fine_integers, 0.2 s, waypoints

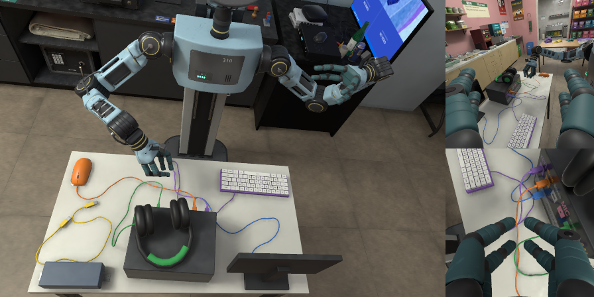R 478 -154 182, 21 57 -79, 94 -35 0, 10, tips 18 -13 131, 19 13 131, -19 13 131, -19 -13 131. L 295 344 483, 40 -91 -7, -91 -39 -14, 112, tips 19 66 131, 19 -66 131, -19 -66 131, -19 66 131. Base. Camera 982 -114 1084, -56 15 -82, 2 99 17
47783,-15416,18153,-21894,-15284,-7462,1006,1842,-1291,13087,1857,1335,13053,-1857,1329,13067,-1857,-1303,13054,29482,34382,48320,15172,-11591,15578,11170,1857,6611,13104,1857,-6615,13100,-1857,-6615,13100,-1857,6614,13101,0,0,0

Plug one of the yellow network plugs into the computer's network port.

50153,-21582,18413,-22234,-14807,-7671,1216,1841,-1412,13143,1857,1448,13136,-1857,1403,13149,-1857,-1374,13136,29485,34336,48330,15176,-11595,15583,11170,1858,6612,13103,1857,-6616,13100,-1857,-6616,13100,-1857,6615,13100,-6,-16,-3
